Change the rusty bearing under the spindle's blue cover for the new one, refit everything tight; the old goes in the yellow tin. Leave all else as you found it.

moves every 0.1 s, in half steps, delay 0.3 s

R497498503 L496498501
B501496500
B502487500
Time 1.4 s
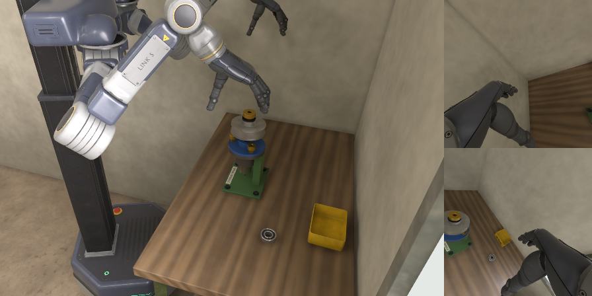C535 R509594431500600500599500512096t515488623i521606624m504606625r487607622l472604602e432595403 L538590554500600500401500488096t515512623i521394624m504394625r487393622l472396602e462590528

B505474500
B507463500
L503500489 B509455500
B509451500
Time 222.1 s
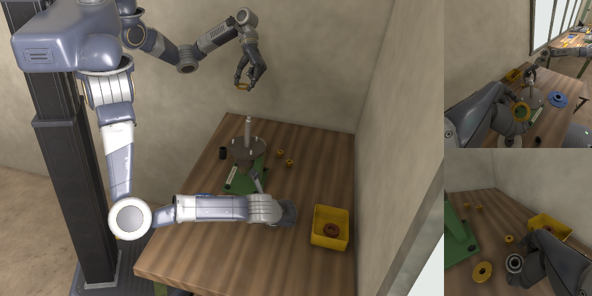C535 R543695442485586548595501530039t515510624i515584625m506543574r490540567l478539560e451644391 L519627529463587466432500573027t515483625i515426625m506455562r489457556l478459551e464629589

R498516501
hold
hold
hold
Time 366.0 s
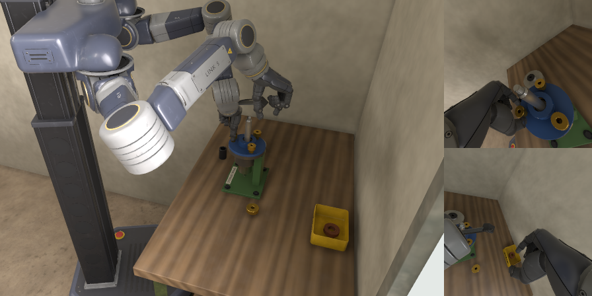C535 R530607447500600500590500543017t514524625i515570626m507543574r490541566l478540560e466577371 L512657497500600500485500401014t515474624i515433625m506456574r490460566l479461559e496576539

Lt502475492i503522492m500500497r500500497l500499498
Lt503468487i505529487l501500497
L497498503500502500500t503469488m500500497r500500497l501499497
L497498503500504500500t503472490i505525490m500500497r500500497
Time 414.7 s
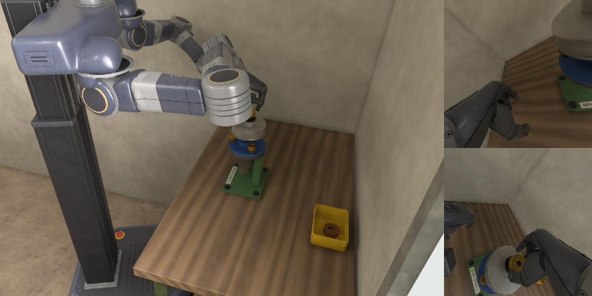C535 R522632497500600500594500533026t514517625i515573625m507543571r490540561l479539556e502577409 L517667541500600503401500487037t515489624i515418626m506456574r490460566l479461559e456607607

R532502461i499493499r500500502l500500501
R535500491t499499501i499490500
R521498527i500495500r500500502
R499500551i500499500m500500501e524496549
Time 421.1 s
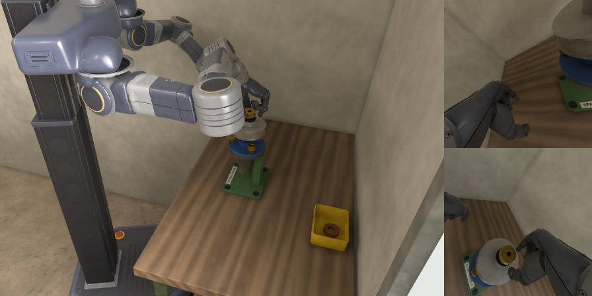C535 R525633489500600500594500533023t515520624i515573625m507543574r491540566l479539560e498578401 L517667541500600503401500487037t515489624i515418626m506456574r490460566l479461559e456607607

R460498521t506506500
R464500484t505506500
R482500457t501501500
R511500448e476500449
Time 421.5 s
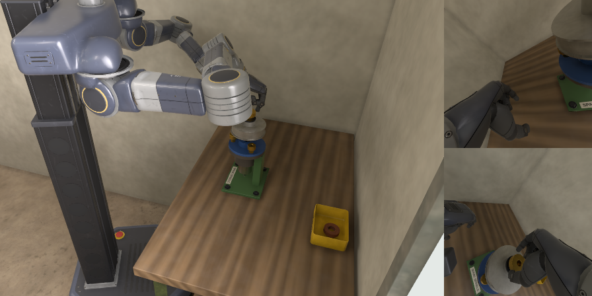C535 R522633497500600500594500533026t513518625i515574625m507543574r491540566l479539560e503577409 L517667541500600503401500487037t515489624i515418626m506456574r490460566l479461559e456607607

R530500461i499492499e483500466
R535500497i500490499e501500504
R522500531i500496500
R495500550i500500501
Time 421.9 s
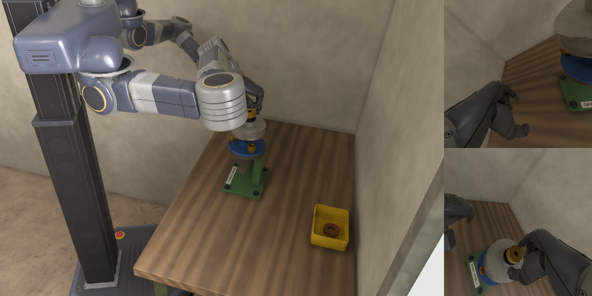C535 R522633490500600500594500533026t515520625i515579626m507543574r491540566l479539560e500577403 L517667542500600503401500487037t515489624i515418626m506456574r490460566l479461559e456607607

R471498541i500501500
R458498513t505506500i500501500
R468498479t503504500
R491498451t501501500e478498450
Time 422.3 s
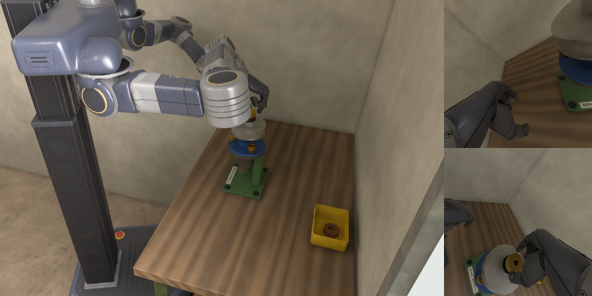C535 R524633496500600500594500533028t512515625i515573626m507543574r491540566l479539560e502577407 L517667541500600503401500488037t515489624i515418626m506456574r490460566l479461559e456607607

R515500449e477500453
R534502468t499500500i499491499e487504473
R533500504i500491499
R516500539i500497500
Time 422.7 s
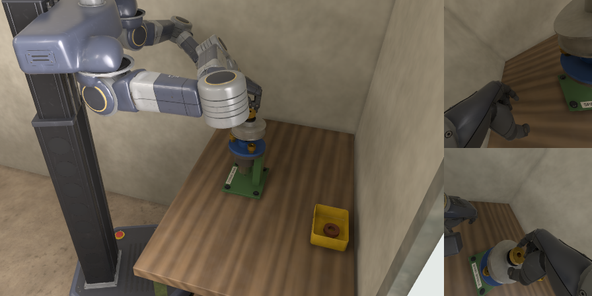C535 R520633492501600500594499533027t516520625i516582626m507543574r491540566l479539560e501577405 L517667542500600502401500487037t515489624i515418626m506456574r490460566l479461559e456607607

R490500547i500501500
R465498536t504503500
R460498506t506506500i500501500e502492508
R471500469e487494471
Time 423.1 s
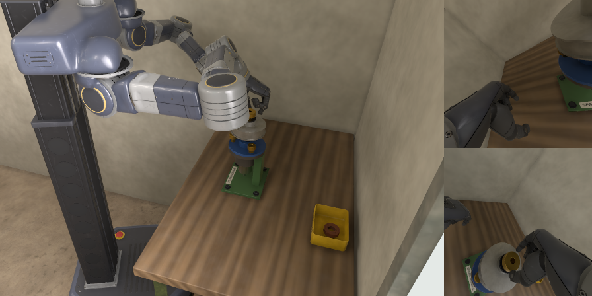C535 R525633494500600499594500533028t510515625i515572625m507543574r491540566l479539560e501578405 L517667541500600503401500487037t515489624i515418626m506456574r490460566l479461559e456606607

R495500451t500501500e478500450
R522502451
R534502475i499490499
R532500515i500491499
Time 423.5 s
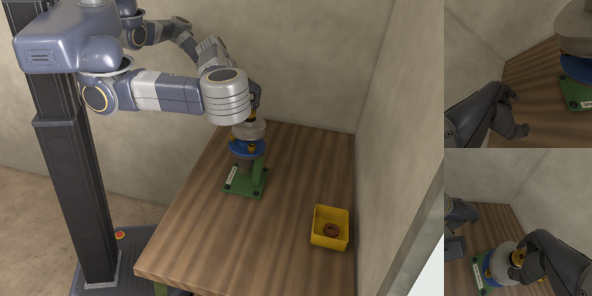C535 R519633494501600500594499533027t516520625i516581626m507543574r491540566l479539560e502577407 L517667542500600502401500487037t515489624i515418626m506456574r490460566l479461559e456606607

R511498543i500498500
R482498548i500501500e521494548
R463498530e512492532
R461500496t505506499e498494501
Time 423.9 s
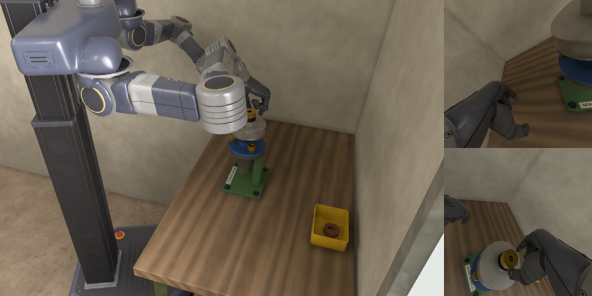C535 R526633492500600500594500533025t512518625i515572625m507543574r491540566l479539560e500578403 L517667541500600503401500488037t515489624i515418626m506456574r490460566l479461559e456607607

R475500466
R503498449t501500500
R525500454
R535500485t499499500i499490499
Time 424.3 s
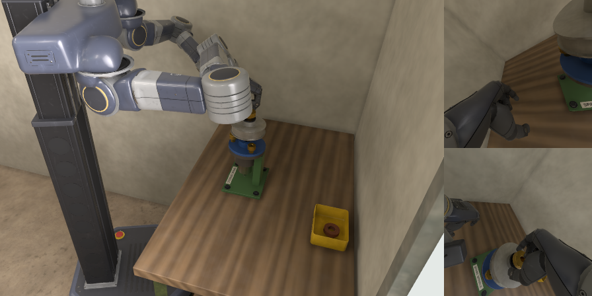C535 R519633496500600500594500533024t515520624i515576625m507543574r491540566l479539560e502577409 L517667542500600502401500487037t515489624i515418626m506456574r490460566l479461559e456607607

R528500521i500493500
R504500547i500499500e523498545
R478498545e519490546
R459498523t505505500i500502500e510492524
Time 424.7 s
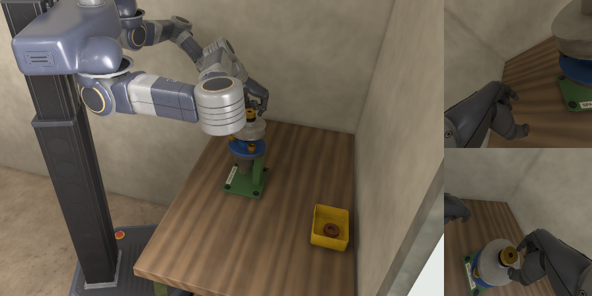C535 R525633490500600500594500533023t515520624i515573625m507543574r491540566l479539560e499578402 L517667541500600503401500487037t515489624i515418626m506456574r490460566l479461559e456607607

R463500489t504506500e496496493
R482498457t501502500e482500462
R509500449e477504453
R532502461t499499500i499492499e483504466
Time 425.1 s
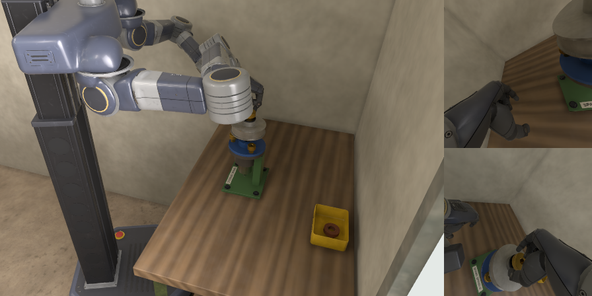C535 R520633497500600500594500533024t515519624i515573625m507543574r491540566l479539560e503577410 L517667541500600503401500487037t515489624i515418626m506456574r490460566l479461559e456606607

R533500492i500490499
R522498531i500495500
R500500546i500499500
R473500542t502502500i500501500
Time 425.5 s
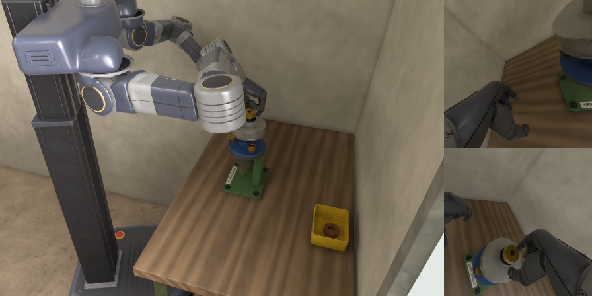C535 R524633490500600500594500533024t515520624i515575625m507543574r491540566l479539560e499577402 L517667541500600503401500487037t515489624i515418626m506456574r490460566l479461559e456607607

R461498516t506506500
R464498480t504505500i500501500e491494486
R486500456t501501500e480496458
R515500449e476502451
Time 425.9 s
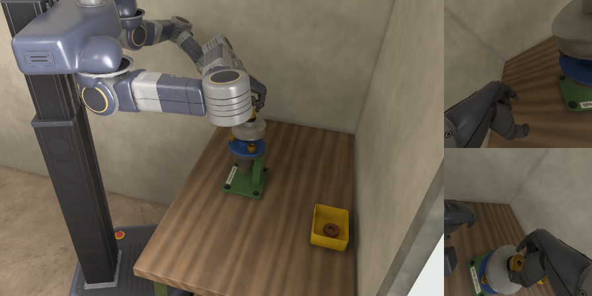C535 R522633498500600500594500533025t514518624i515573625m507543574r491540566l479539560e503578409 L517667541500600503401500487037t515489624i515418626m506456574r490460566l479461559e456606607

R531502465i499491500
R534500502i499491500
R519498534i500497500
R490500549i500501500
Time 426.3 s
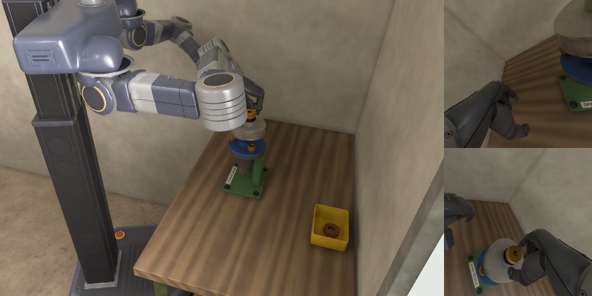C535 R522633490500600500594500533026t516520624i515578625m507543574r491540566l479539560e500577403 L517667542500600502401500487037t515489624i515418626m506456574r490460566l479461559e456607607

R470500539e516494539
R459500509t505506500i500501500e503488510
R469498474
R494498449t500501500
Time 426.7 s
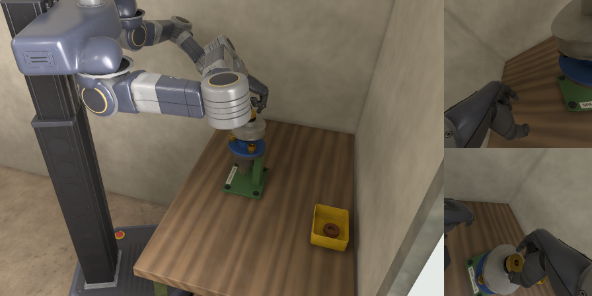C535 R524633497500600500594500533028t513515624i515573626m507543574r491540566l479539560e502578408 L517667541500600503401500487037t515489624i515418626m506456574r490460566l479461559e456607607

R520500450
R535500472i499491499
R530498509i500492499
R511500543i500498500
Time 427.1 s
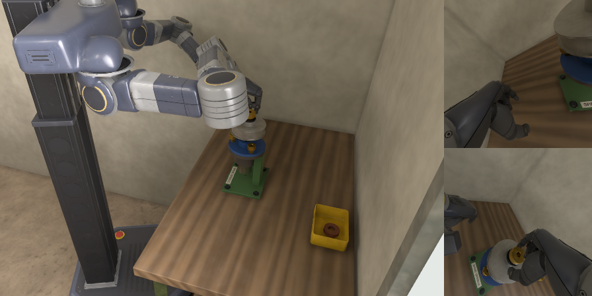C535 R521633492501600500594500533027t516520624i515581626m507543574r491540566l479539560e501577405 L517667542500600502401500487037t515489624i515418626m506456574r490460566l479461559e456607607

R488500548e521494548
R464500532i500501500e513490534
R461500502t505507500i500501500
R475498466t502503500
